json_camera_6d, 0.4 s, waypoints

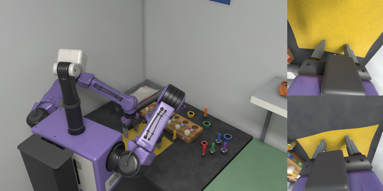R 52 285 1587, 1 82 57, -74 39 -55, 64. L -72 210 1699, 2 82 57, -74 40 -55, 64. Base. Camera 1159, -2 -82 -57
{"right": {"position": [0.052, 0.285, 1.587], "rotation": [0.675, 0.414, -0.611, -0.738, 0.391, -0.550], "gripper": 0.064}, "left": {"position": [-0.072, 0.210, 1.699], "rotation": [0.677, 0.412, -0.610, -0.736, 0.397, -0.548], "gripper": 0.064}, "base": [0.000, 0.000, 0.000]}

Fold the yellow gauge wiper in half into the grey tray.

{"right": {"position": [0.052, 0.290, 1.590], "rotation": [0.675, 0.414, -0.611, -0.738, 0.391, -0.550], "gripper": 0.064}, "left": {"position": [-0.071, 0.214, 1.702], "rotation": [0.677, 0.412, -0.610, -0.736, 0.398, -0.548], "gripper": 0.064}, "base": [0.000, 0.000, 0.000]}
